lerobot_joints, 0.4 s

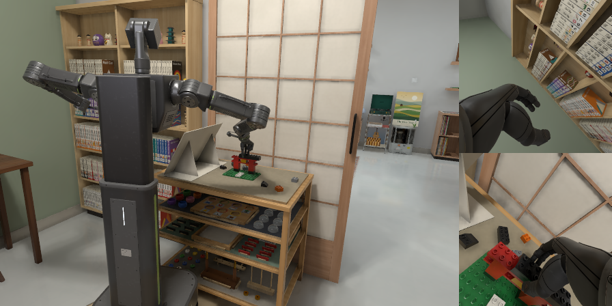R joints 37 70 -61 101 35 -49 63, 510 -388 127, 1 1 -100, 97 -26 1, 35, tips 12 15 104, 20 62 106, 5 62 105, -8 36 47, -18 35 43. L joints 38 108 -68 117 -15 -54 124, 440 600 346, 54 45 -71, -54 -45 -71, 41, tips 13 -12 104, 20 -66 105, 5 -66 105, -8 -33 55, -18 -33 50. Torso joints 771. Base. Camera -1158 -622 578, 95 19 -25, 20 -98 3
{"right_j1.pos": 37.4, "right_j2.pos": 70.1, "right_j3.pos": -61.5, "right_j4.pos": 101.0, "right_j5.pos": 35.2, "right_j6.pos": -48.6, "right_j7.pos": 62.7, "right_grip.pos": 44, "right_thumb_x.pos": 12.1, "right_thumb_y.pos": 14.5, "right_thumb_z.pos": 104.4, "right_index_x.pos": 19.6, "right_index_y.pos": 62.1, "right_index_z.pos": 105.7, "right_middle_x.pos": 5.1, "right_middle_y.pos": 62.2, "right_middle_z.pos": 105.3, "right_ring_x.pos": -8.4, "right_ring_y.pos": 35.6, "right_ring_z.pos": 47.1, "right_little_x.pos": -18.3, "right_little_y.pos": 35.2, "right_little_z.pos": 43.1, "left_j1.pos": 37.8, "left_j2.pos": 108.1, "left_j3.pos": -68.5, "left_j4.pos": 117.5, "left_j5.pos": -14.8, "left_j6.pos": -54.1, "left_j7.pos": 124.1, "left_grip.pos": 51, "left_thumb_x.pos": 12.5, "left_thumb_y.pos": -12.2, "left_thumb_z.pos": 104.5, "left_index_x.pos": 20.2, "left_index_y.pos": -65.8, "left_index_z.pos": 105.4, "left_middle_x.pos": 5.1, "left_middle_y.pos": -66.1, "left_middle_z.pos": 105.1, "left_ring_x.pos": -8.2, "left_ring_y.pos": -33.4, "left_ring_z.pos": 55.3, "left_little_x.pos": -18.0, "left_little_y.pos": -32.5, "left_little_z.pos": 50.3, "t1.pos": 771.1, "forward.pos": 0.0, "left.pos": 0.0, "turn_left.pos": 0.0}

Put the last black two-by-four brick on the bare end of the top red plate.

{"right_j1.pos": 42.5, "right_j2.pos": 68.2, "right_j3.pos": -58.5, "right_j4.pos": 103.9, "right_j5.pos": 37.3, "right_j6.pos": -60.9, "right_j7.pos": 65.5, "right_grip.pos": 51, "right_thumb_x.pos": 13.1, "right_thumb_y.pos": 12.6, "right_thumb_z.pos": 104.5, "right_index_x.pos": 19.5, "right_index_y.pos": 65.9, "right_index_z.pos": 105.6, "right_middle_x.pos": 5.1, "right_middle_y.pos": 66.1, "right_middle_z.pos": 105.3, "right_ring_x.pos": -8.3, "right_ring_y.pos": 32.7, "right_ring_z.pos": 53.6, "right_little_x.pos": -17.4, "right_little_y.pos": 33.2, "right_little_z.pos": 49.1, "left_j1.pos": 37.8, "left_j2.pos": 108.0, "left_j3.pos": -68.4, "left_j4.pos": 117.4, "left_j5.pos": -14.7, "left_j6.pos": -54.1, "left_j7.pos": 124.1, "left_grip.pos": 51, "left_thumb_x.pos": 12.7, "left_thumb_y.pos": -12.0, "left_thumb_z.pos": 104.5, "left_index_x.pos": 20.1, "left_index_y.pos": -65.8, "left_index_z.pos": 105.4, "left_middle_x.pos": 5.1, "left_middle_y.pos": -66.1, "left_middle_z.pos": 105.1, "left_ring_x.pos": -8.2, "left_ring_y.pos": -33.4, "left_ring_z.pos": 55.3, "left_little_x.pos": -17.4, "left_little_y.pos": -32.4, "left_little_z.pos": 49.8, "t1.pos": 771.0, "forward.pos": -0.1, "left.pos": -0.1, "turn_left.pos": 0.0}
